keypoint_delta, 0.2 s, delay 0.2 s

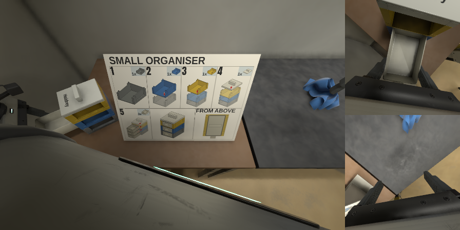R 491 272 206, 3 100 4, 87 0 -50, 110. L -423 413 194, 30 94 18, 51 0 -86, 77. Base. Head 17 60. Camera 1340, 0 87 50, 100 0 0

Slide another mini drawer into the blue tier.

R500500500 L518500511495500509504500493 B500500500
